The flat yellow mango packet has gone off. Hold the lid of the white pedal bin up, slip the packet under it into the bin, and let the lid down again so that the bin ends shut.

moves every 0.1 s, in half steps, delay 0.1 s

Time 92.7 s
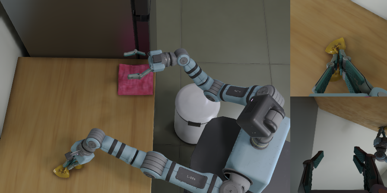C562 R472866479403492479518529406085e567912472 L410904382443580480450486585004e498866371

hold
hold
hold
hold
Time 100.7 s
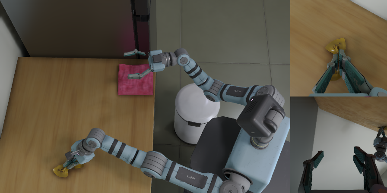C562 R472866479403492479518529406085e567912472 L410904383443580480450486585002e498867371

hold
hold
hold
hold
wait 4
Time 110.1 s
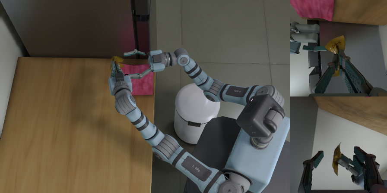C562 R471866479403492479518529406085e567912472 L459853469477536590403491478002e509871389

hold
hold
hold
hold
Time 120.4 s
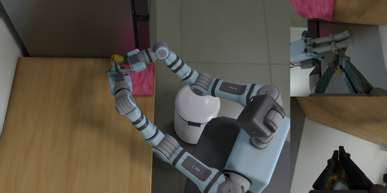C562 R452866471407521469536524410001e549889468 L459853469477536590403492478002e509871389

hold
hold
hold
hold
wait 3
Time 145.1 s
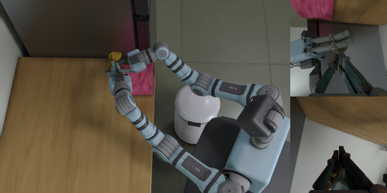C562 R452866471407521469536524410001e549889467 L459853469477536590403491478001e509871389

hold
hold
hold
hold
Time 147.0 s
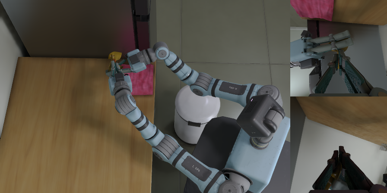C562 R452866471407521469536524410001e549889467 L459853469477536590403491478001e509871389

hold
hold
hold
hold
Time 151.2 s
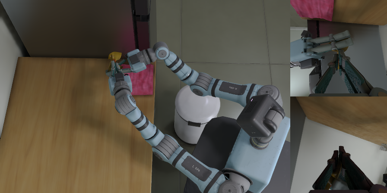C562 R452866471407521469536524410001e549889467 L459853469477536590403491478001e509871389

hold
hold
hold
hold
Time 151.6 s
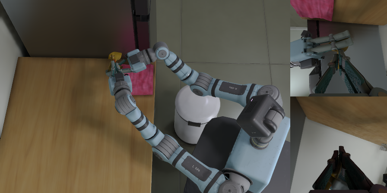C562 R452866471407521469536524410001e549889467 L459853469477536590403491478001e509871389

hold
hold
hold
hold
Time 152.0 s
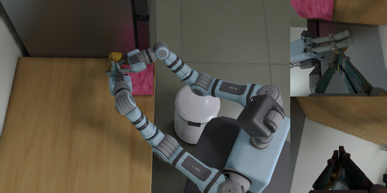C562 R452866471407521469536524410001e549889467 L459853469477536590403491478001e509871389

hold
hold
hold
hold
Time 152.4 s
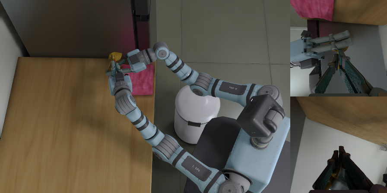C562 R452866471407521469536524410001e549889467 L459853469477536590403491478001e509871389

hold
hold
hold
hold
hold
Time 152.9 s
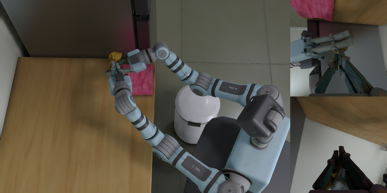C562 R452866471407521469536524410001e549889467 L459853469477536590403491478001e509871389

hold
hold
hold
hold
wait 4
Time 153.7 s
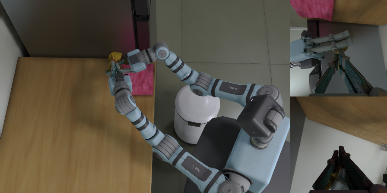C562 R452866471407521469536524410001e549889467 L459853469477536590403491478001e509871389

hold
hold
hold
hold
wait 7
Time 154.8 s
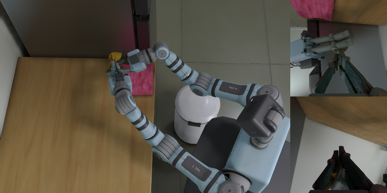C562 R452866471407521469536524410001e549889467 L459853469477536590403491478001e509871389

hold
hold
hold
hold
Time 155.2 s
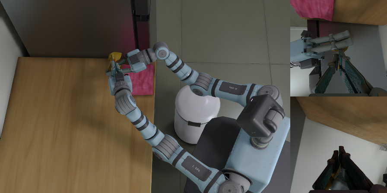C562 R452866471407521469536524410001e549889467 L459853469477536590403491478001e509871389

hold
hold
hold
hold
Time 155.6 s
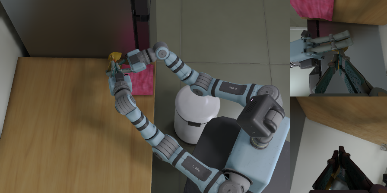C562 R452866471407521469536524410001e549889467 L459853469477536590403491478001e509871389

hold
hold
hold
hold
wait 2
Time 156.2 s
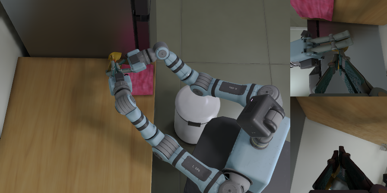C562 R452866471407521469536524410001e549889467 L459853469477536590403491478001e509871389

hold
hold
hold
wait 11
L500500500500502500524
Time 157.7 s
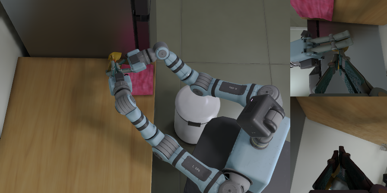C562 R452866471407521469536524410001e549889467 L459853469477536590403491478001e509871389

hold
hold
hold
hold
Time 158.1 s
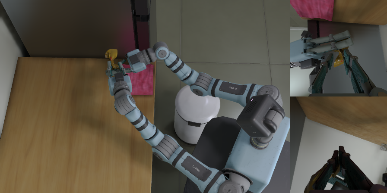C562 R452866471407521469536524410001e549889467 L459853469477536591403491479030e509871389

hold
L502498496
L504492485502498499500
L507486468
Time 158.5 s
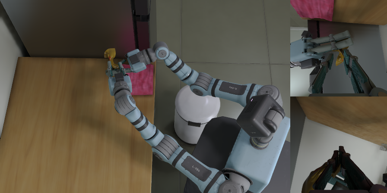C562 R452866471407521469536524410001e549889467 L459853469477536591403491479030e509871389

L515476448497500500500
L523468439490502500510
L526464467478502501500
L526460502468500500500
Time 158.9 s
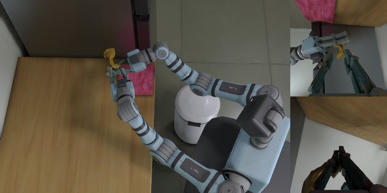C562 R452866470407521468536524410001e549889467 L463847458477539589403491478039e507873386

L532456514462498502500
L536454509459494504500
L530462501467492506500
L524470495480492507500
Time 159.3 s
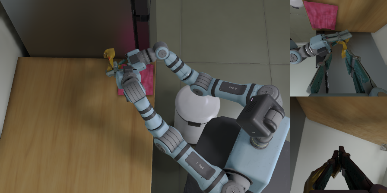C562 R452866471407521469536524410001e549889467 L469839461474561575403483480040e511851390

L512484496491496504500
hold
hold
hold
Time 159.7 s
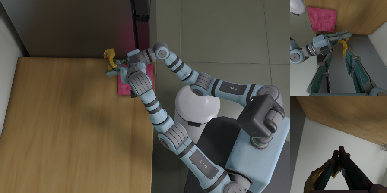C562 R452866471407521469536524410001e549889467 L471836460470565570404480479040e515843391

hold
hold
hold
hold
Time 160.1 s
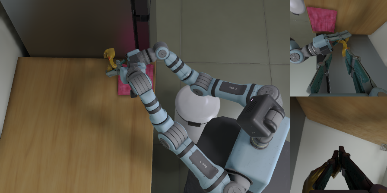C562 R452866471407521469536524410001e549889467 L471836460470565570404480479040e515843391

hold
hold
hold
hold
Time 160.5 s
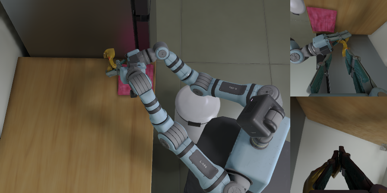C562 R452866471407521469536524410001e549889467 L471836460470565570404480479040e515843391

hold
hold
hold
hold
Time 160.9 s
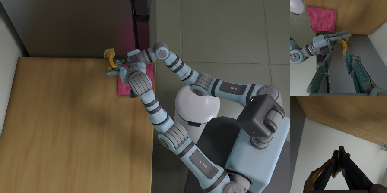C562 R452866471407521469536524410001e549889467 L471836460470565570404480479040e515843391

hold
hold
hold
hold
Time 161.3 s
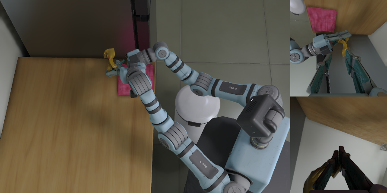C562 R452866471407521469536524410001e549889467 L471836460470565570404480479040e515843391

hold
hold
hold
hold
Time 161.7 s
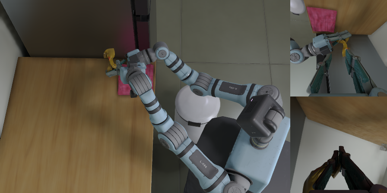C562 R452866471407521469536524410001e549889467 L471836460470565570404480479040e515843391

hold
hold
hold
hold
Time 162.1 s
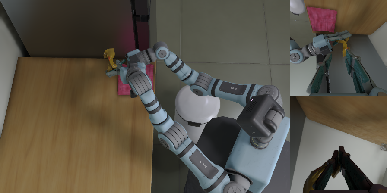C562 R452866471407521469536524410001e549889467 L471836460470565570404480479040e515843391

hold
hold
hold
hold
